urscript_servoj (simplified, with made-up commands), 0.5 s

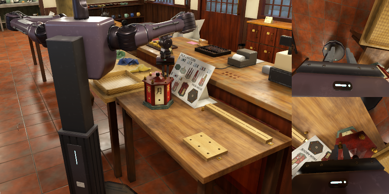R joints 107 56 -120 101 -73 7 -56, 476 -302 234, -1 0 -100, -16 99 0, 14. L joints 123 72 -124 114 -84 8 1, 413 349 295, 0 -1 -100, 78 -63 0, 36. Torso joints 833. Base. Camera -1116 -697 826, 86 29 -41, 30 -95 -4
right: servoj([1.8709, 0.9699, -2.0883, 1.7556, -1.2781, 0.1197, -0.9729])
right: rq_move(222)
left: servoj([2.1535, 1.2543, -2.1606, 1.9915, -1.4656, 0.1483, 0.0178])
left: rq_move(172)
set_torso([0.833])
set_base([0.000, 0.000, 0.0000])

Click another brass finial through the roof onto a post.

right: servoj([1.8311, 0.9616, -2.0972, 1.7357, -1.2414, 0.0987, -0.9816])
right: rq_move(241)
set_base([0.000, 0.000, 0.0005])
